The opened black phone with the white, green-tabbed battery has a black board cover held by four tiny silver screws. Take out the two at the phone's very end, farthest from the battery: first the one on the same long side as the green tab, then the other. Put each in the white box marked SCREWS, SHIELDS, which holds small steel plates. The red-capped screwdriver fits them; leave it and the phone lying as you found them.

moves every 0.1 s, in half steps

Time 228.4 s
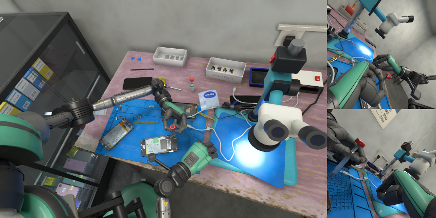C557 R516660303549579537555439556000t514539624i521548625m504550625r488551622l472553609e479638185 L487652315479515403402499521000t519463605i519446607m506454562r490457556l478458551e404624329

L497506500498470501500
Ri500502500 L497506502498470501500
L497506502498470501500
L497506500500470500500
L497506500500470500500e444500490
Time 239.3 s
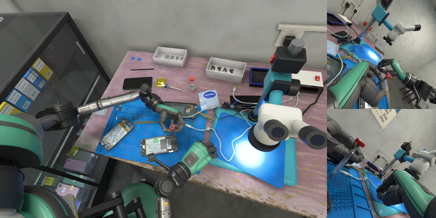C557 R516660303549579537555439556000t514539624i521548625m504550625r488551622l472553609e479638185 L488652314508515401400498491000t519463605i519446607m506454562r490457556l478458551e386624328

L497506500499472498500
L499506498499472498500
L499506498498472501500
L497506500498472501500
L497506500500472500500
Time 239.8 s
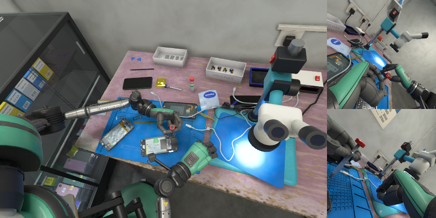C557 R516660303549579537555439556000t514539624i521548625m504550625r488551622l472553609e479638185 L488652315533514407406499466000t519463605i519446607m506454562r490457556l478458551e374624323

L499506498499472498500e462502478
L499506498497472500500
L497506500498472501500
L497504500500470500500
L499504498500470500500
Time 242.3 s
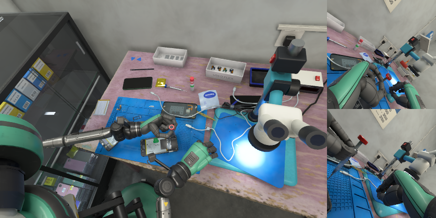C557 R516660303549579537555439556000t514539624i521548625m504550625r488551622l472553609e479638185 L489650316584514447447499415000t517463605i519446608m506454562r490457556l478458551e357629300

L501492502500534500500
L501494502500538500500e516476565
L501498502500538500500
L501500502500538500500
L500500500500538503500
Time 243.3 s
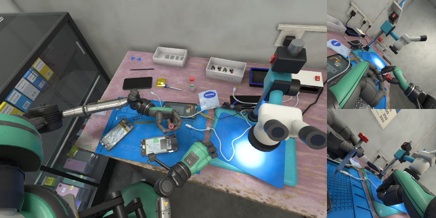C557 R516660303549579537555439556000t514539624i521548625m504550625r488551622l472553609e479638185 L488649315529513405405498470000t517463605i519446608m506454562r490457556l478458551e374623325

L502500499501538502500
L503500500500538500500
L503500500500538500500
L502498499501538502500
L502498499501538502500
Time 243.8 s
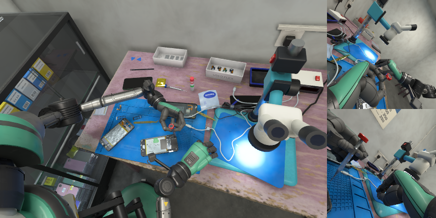C557 R516660303549579537555439556000t514539624i521548625m504550625r488551622l472553609e479638185 L487649314494513401400498506000t517463605i519446608m506454562r490457556l478458551e391623330

L502498499500538500500
L502498499500536500500
L500500497501536502500
L500500497501536502500t503485492i503515489
L502500499500530500500
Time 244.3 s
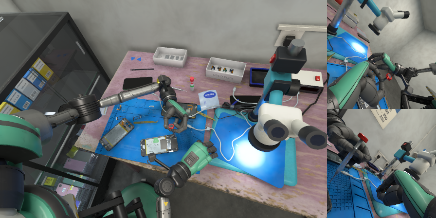C557 R516660303549579537555439556000t514539624i521549625m504550625r488551622l472553609e479638185 L486649314461513409408498539000t517463605i519446608m506454562r490457556l478458551e411621331

L502504499502520499500
L500508500502510499500
L500508500500504500500
L499506498
hold
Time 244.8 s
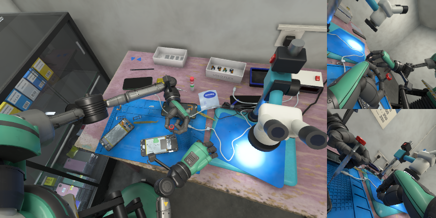C557 R516660303549579537555439556000t514539624i521549625m504550625r488551622l472553609e479638185 L486651314455513412411498545000t517463605i519446607m506454562r490457556l478458551e419619329

hold
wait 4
L498500504
L496500505
L495500503
L497500502
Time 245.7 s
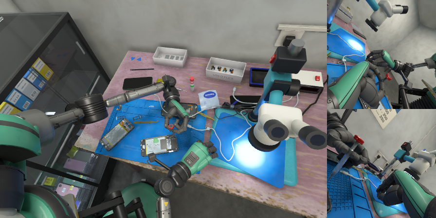C557 R516660303549579537555439556000t514539624i521549625m504550625r488551622l472553609e479638185 L485651315455513412411498545000t517463605i519446607m506454562r490457556l478458551e419619330

L498502501
L500504500
L502504499
L500504497
L502506496502500499500
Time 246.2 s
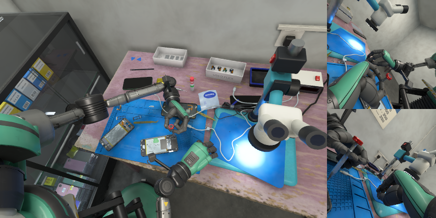C557 R516660303549579537555439556000t514539624i521549625m504550625r488551622l472553609e479638185 L485652315455513412411499545000t518463605i519446607m506454562r490457556l478458551e419619329

L502506496
L502506496503500500500
Ri500501500
Rt501504499
hold
L497506500498498501500
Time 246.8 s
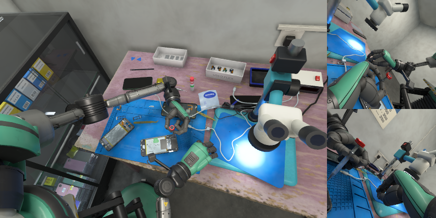C557 R516660303549579537555439556000t514539624i521548625m504550625r488551622l472553609e479638185 L486652314455515412411499545000t519463605i519447607m506454562r490457556l478458551e420619329

L497506500498492501500
L498506501500486500500
Rt501503499 L498506501500480500500e451508510
Ri501502500 L498506501498474501500
L498506501498472501500
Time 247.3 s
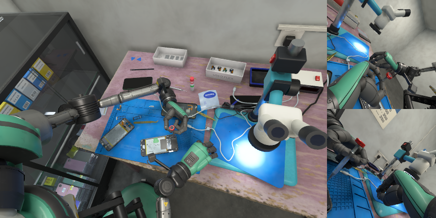C557 R516660303549579537555439556000t514539624i521548625m504550625r488551622l472553609e479638185 L486652314468515406405499532000t519463605i519447607m506454562r490457556l478458551e410621331

L498504501498470501500
Ri500502500 L497504500498470501500
L497506500498472501500
Ri500502500 L498506501498472501500
L498506501500470500500
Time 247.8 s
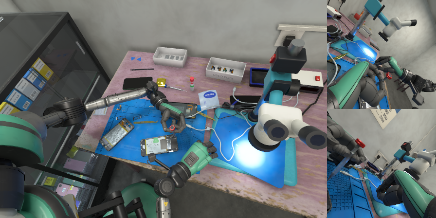C557 R516660303549579537555439556000t514539624i521548625m504550625r488551622l472553609e479638185 L487652314494514401400499506000t519463605i519446607m506454562r490457556l478458551e394623330

L497506500500470500500
L497506500498472501500
L498506501498472501500
L498506501498470501500
L497504500500470500500
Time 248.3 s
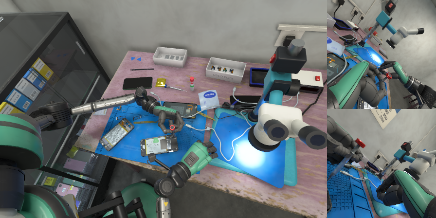C557 R516660303549579537555439556000t514539624i521548625m504550625r488551622l472553609e479638185 L488652314520515403402498480000t519463605i519447607m506454562r490457556l478458551e380623327

L497504500499472498500e456498482
L497506500497472500500
L500506500498470501500
L499506498500470500500
L497504500499472498500
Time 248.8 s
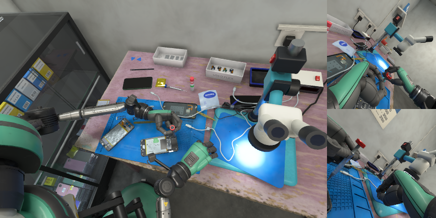C557 R516660303549579537555439556000t514539624i521548625m504550625r488551622l472553609e479638185 L489653315545515412411499455000t519463605i519446607m506454562r490457556l478458551e369623322

L497504500499472498500
L500506500497472500500
L500506500498470501500
L498504501500470500500
L497504500499472498500
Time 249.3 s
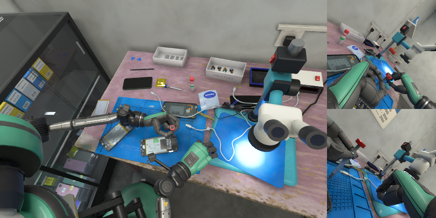C557 R516660303549579537555439556000t514539624i521548625m504550625r488551622l472553609e479638185 L489653315566515426426499433000t519463605i519446607m506454562r490457556l478458551e362625313

L497506500499472498500
L499506498498470501500
L500504500498470501500
L498504501499472498500
L498504501499472498500
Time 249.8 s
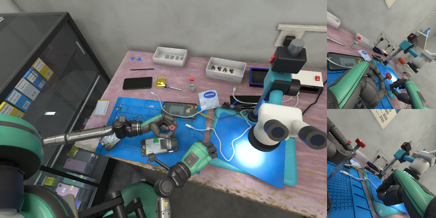C557 R516660303549579537555439556000t514539624i521548625m504550625r488551622l472553609e479638185 L490653316582514444443499418000t519463605i519446607m506454562r490457556l478458551e358629300

L498504501500470500500
L497504500500470500500
L498506501498470501500
L500506500498472501500
L500506500499476498500
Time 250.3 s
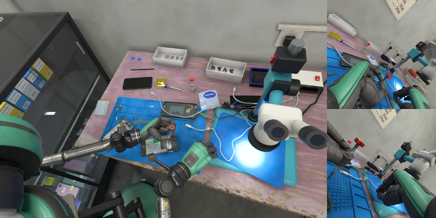C557 R516660303549579537555439556000t514539624i521548625m504550625r488551622l472553609e479638185 L490653317593514467467498406000t519463605i519446607m506454562r490457556l478458551e359634283

L498506501499480498500
hold
hold
hold
L501502502
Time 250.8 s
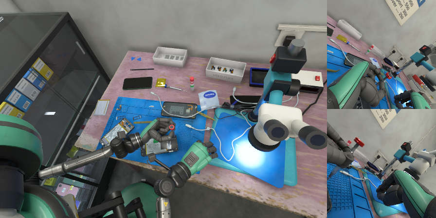C557 R516660303549579537555439556000t514539624i521548625m504550625r488551622l472553609e479638185 L490653317596514477477499403000t519463605i519446607m506454562r490457556l478458551e361635274

L500498500
L500494500
L500492500500500500500
L500488500500508500500
L500488500500518500500
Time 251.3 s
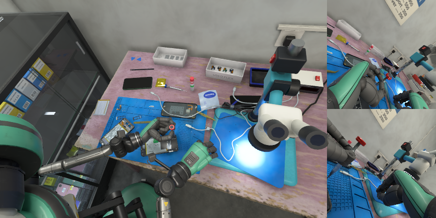C557 R516660303549579537555439556000t514539624i521548625m504550625r488551622l472553609e479638185 L490652317596514475475498403000t518463605i519446607m506454562r490457556l478458551e359634279

L501490502500526500500
L501492502500534500500
L500496500500538500500
Ri501502500 L500498500500538500500
L501500502500536500500e508472575
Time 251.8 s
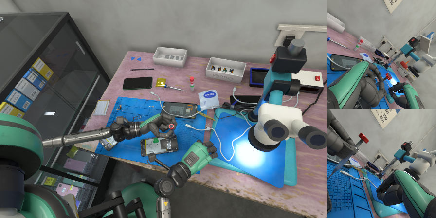C557 R516660303549579537555439556000t514539624i522548625m504550625r488551622l472553609e479638185 L489650316584514447447498415000t518463605i519446607m506454562r490457556l478458551e356628302

L501500502500536500500
L501498502500536500500
L501500502501536502500e524486552
L501500502501538502500
L500500500501538502500e534496537
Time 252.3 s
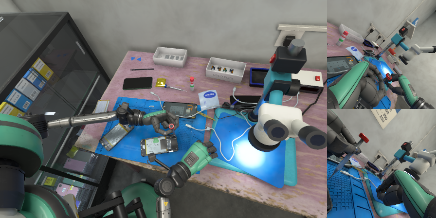C557 R516660303549579537555439556000t514539624i522548625m504550625r488551622l472553609e479638185 L489650315561513422421498438000t518463605i519446607m506454562r490457556l478458551e362623318

L500500500500536500500
L502500499500536500500
Ri500502500 L503498500501536502500
L501500502501536502500
L501500502501536502500
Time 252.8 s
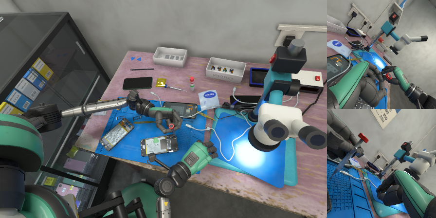C557 R516660303549579537555439556000t514539624i522548625m504550625r488551622l472553609e479638185 L488649315531513406405498469000t518463605i519446607m506454562r490457556l478458551e374622326

L501500502500536500500
Ri500502500 L502500499500538500500
L502498499501538502500
L502498499501536502500
L500500500500536500500
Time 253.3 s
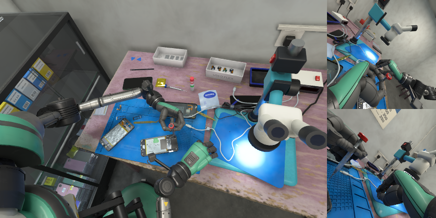C557 R516660303549579537555439556000t514539624i522548625m504550625r488551622l472553609e479638185 L487649315497513401400498503000t518463605i519446607m506454562r490457556l478458551e391623331

L502498499500536500500
L502498499501536502500
L502498499501538502500e578482506
L502498499500536500500
L502500499500528500500
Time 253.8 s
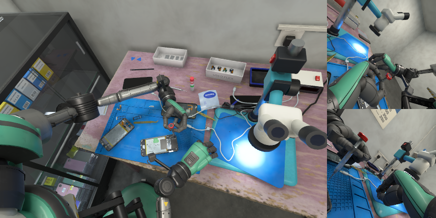C557 R516660303549579537555439556000t514539624i522548625m504550625r488551622l472553609e479638185 L486649315464513408407498537000t518463605i519446607m506454562r490457556l478458551e412620332

L500504497500520500500
L500506500
L500508500502504499500
L499506498
L500504500
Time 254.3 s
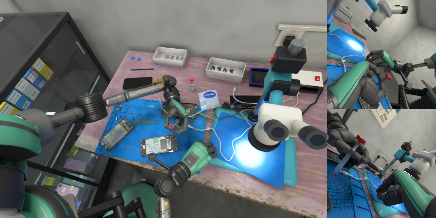C557 R516660303549579537555439556000t514539624i521548625m504550625r488551622l472553609e479638185 L486651315455513412411499545000t518463605i519446607m506454562r490457556l478458551e419619330

hold
hold
Lt503485493
hold
hold
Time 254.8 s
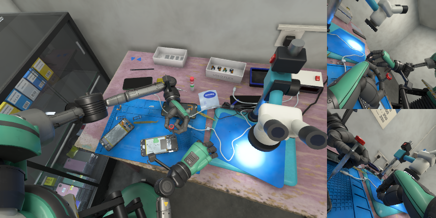C557 R516660303549579537555439556000t514539624i522548625m504550625r488551622l472553609e479638185 L486651315455513412411499545000t518463606i519447607m506454562r490457556l478458551e419619330

Ri500502500 L499498498
L496498498
L496500498
Ri501502500 L499502498
L499502498
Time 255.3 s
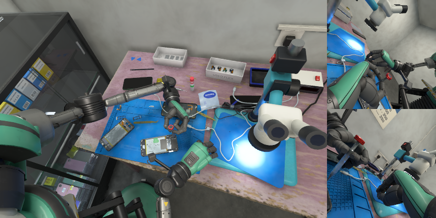C557 R516660303549579537555439556000t514539624i521548625m504550625r488551622l472553609e479638185 L485651314455513412411499545000t518463606i519447607m506454562r490457556l478458551e418619330

Ri501503500 L499502498
L500504500
L500506500
Ri500502500 L503506500
Ri500502500 L503506500503500500500
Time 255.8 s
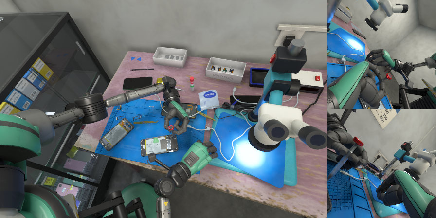C557 R516660303549579537555439556000t514539624i522548625m504550625r488551622l472553609e479638185 L486652314455513412411499545000t519463606i519447607m506454562r490457556l478458551e419619330

hold
hold
L500500500
L500498500
L499494498
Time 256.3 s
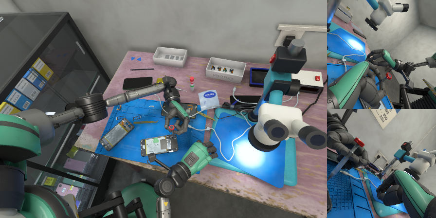C557 R516660303549579537555439556000t514539624i522548625m504550625r488551622l472553609e479638185 L486652314455514412411498545000t519463606i519447607m506454562r490457556l478458551e419619330

L499492498
L502492499
L504492499498500501500
hold
L502500499
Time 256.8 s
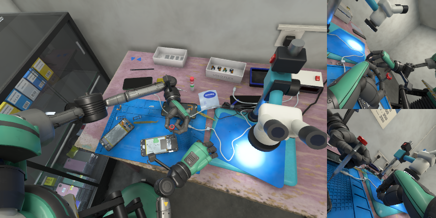C557 R516660303549579537555439556000t514539624i522548625m504550625r488551622l472553609e479638185 L486650314455513412411498545000t518463606i519447607m506454562r490457556l478458551e419619330

L500502500
hold
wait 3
L498498501
hold
L497502502
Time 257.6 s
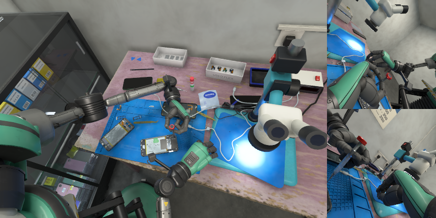C557 R516660303549579537555439556000t514539624i522548625m504550625r488551622l472553609e479638185 L486651314455513412411498545000t518463606i519447607m506454562r490457556l478458551e419619330

L498504501
L500504500
L500504500
L500504500
L499504498
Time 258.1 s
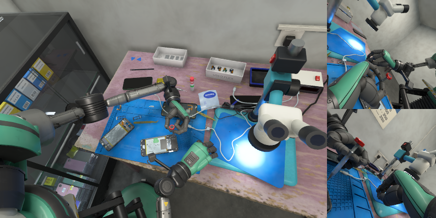C557 R516660303549579537555439556000t514539624i522548625m504550625r488551622l472553609e479638185 L486652315455513412411498545000t518463606i519447607m506454562r490457556l478458551e420619330

L499506498
L499506498502500499500
L499506498
hold
hold
L498506501500492500500e480500507
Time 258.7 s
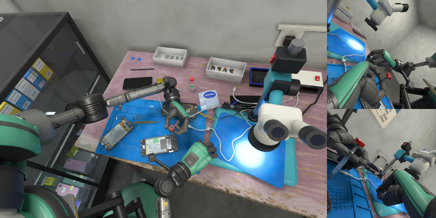C557 R516660303549579537555439556000t514539624i522548625m504550625r488551622l472553609e479638185 L486652314455514412411499545000t519463606i519447607m506454562r490457556l478458551e419619330

L498506501500484500500
L497506500498476501500
L497506500498472501500
L497506502500470503500t501484491
L498506501498468501500
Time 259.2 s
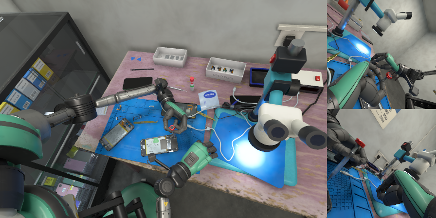C557 R516660303549579537555439556000t514539624i522548625m504550625r488551622l472553609e479638185 L487652314474515404403499526000t519463606i519447607m506454562r490457556l478458551e406621332

L498504501500468500500
L496504501500470500500
L497506500498470501500
Ri500502500 L497506500498470501500
L497506500498470501500e444496493
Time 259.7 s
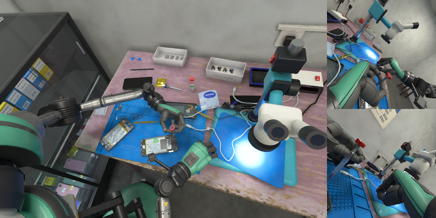C557 R516660303549579537555439556000t514539624i522548625m504550625r488551622l472553609e479638185 L487652314502515401400499498000t519463606i519447607m506454562r490457556l478458551e389622331

L497506500498470501500
L498506501500468500500
L498506501500468500500
L497506500500470500500
L497506500497470500500
